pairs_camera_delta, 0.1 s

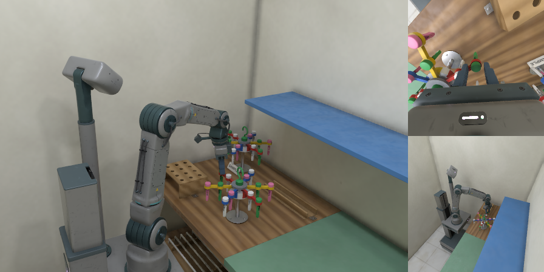R 74 136 1610, 9 91 41, -6 -41 91, 35. Base. Camera 934, 3 -91 -40

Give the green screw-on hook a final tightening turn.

position x=+0 y=-3 z=-1 | base forward=+0 left=+0 turn_left=+0.0
